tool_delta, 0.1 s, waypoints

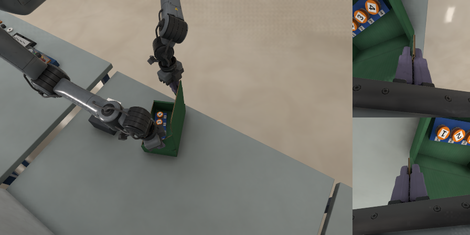R -116 759 307, 19 98 4, -29 1 96, 6. L -57 759 558, 15 98 -13, 70 -1 72, 7. Base. Camera 932, -6 87 48, 100 7 0

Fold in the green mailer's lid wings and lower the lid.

R504518502509492531498 L504482502492493467498 B500500500
